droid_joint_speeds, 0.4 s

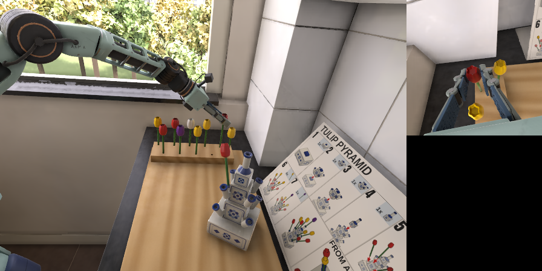R joints -23 48 3 67 -55 32 -109, 809 228 1088, 76 -11 -64, -13 -99 1, 26. Torso joints 389. Base. Camera 447 -464 1468, 33 80 -51, 94 -34 8

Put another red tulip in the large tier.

[0.18, -0.39, 0.07, 0.37, 0.15, -0.01, -0.05, 0.87, 0.000, 0.000, 0.000, 0.000]
